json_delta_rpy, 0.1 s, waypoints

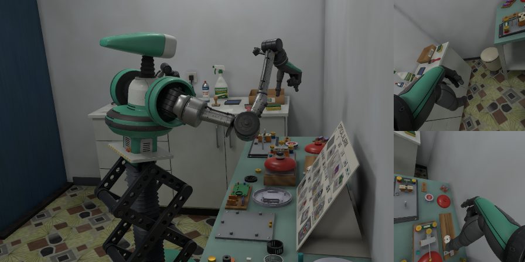R 511 -344 323, 0 0 -100, 99 11 0, 71, tips 15 -12 123, 15 105 124, 6 43 74, -10 40 66, -22 39 60. L 431 365 192, 0 1 -100, -100 9 0, 30, tips 15 -24 125, 24 -69 126, 6 -69 125, -10 -41 66, -21 -39 59. Base. Camera -628 -1562 648, 48 83 -28, 86 -51 -7

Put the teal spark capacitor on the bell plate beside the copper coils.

{"right": {"position": {"x": -38.9, "y": -45.7, "z": -19.6}, "rotation": {"roll": 0.4, "pitch": -0.1, "yaw": -9.5}, "grip": 0.46, "thumb": {"thumb_x": 0.0, "thumb_y": 18.3, "thumb_z": 1.5}, "index": {"index_x": 0.0, "index_y": -20.3, "index_z": 1.6}, "middle": {"middle_x": 0.0, "middle_y": -0.1, "middle_z": -0.2}, "ring": {"ring_x": -0.1, "ring_y": -0.1, "ring_z": -0.9}, "little": {"little_x": 0.2, "little_y": 0.0, "little_z": 0.1}}, "left": {"position": {"x": -1.1, "y": 0.0, "z": -0.6}, "rotation": {"roll": -0.2, "pitch": 0.3, "yaw": -0.4}, "thumb": {"thumb_x": -0.2, "thumb_y": 0.1, "thumb_z": 0.0}, "index": {"index_x": 0.0, "index_y": 0.1, "index_z": 0.0}, "middle": {"middle_x": 0.0, "middle_y": 0.1, "middle_z": 0.0}, "ring": {"ring_x": -0.1, "ring_y": 0.0, "ring_z": -0.2}, "little": {"little_x": -0.4, "little_y": 0.0, "little_z": -0.7}}, "base": {"forward": -0.2, "left": -0.4, "turn_left": 0.0}}
